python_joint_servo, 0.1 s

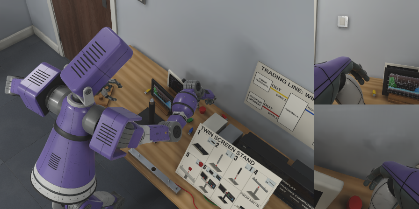R joints 68 20 -26 60 5 -72 47, 669 -291 854, 0 -1 -100, 84 -55 0, 58, tips 15 10 124, 24 83 125, 6 83 125, -10 40 66. L joints 29 62 -51 131 -35 -38 127, 425 116 918, 44 -63 -65, -89 -23 -38, 62, tips 15 -8 124, 23 -85 125, 7 -85 125, -10 -40 66. Torso joints 457. Base. Camera -533 -695 2320, 55 32 -77, 54 -84 3
right.servo_j([1.193, 0.342, -0.452, 1.050, 0.092, -1.250, 0.815])
right.gripper.move(0.058)
right.move_thumb(0.015, 0.010, 0.124)
right.move_index(0.024, 0.083, 0.125)
right.move_middle(0.006, 0.083, 0.125)
right.move_ring(-0.010, 0.040, 0.066)
left.servo_j([0.500, 1.090, -0.884, 2.295, -0.603, -0.657, 2.217])
left.gripper.move(0.062)
left.move_thumb(0.015, -0.008, 0.124)
left.move_index(0.023, -0.085, 0.125)
left.move_middle(0.007, -0.085, 0.125)
left.move_ring(-0.010, -0.040, 0.066)
torso.move(0.457)
base.move(0.000, 0.000, 0.000)

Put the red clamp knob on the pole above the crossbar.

right.servo_j([1.191, 0.341, -0.453, 1.045, 0.090, -1.244, 0.817])
right.move_thumb(0.015, 0.011, 0.124)
left.move_thumb(0.015, -0.009, 0.124)
left.move_ring(-0.010, -0.041, 0.065)
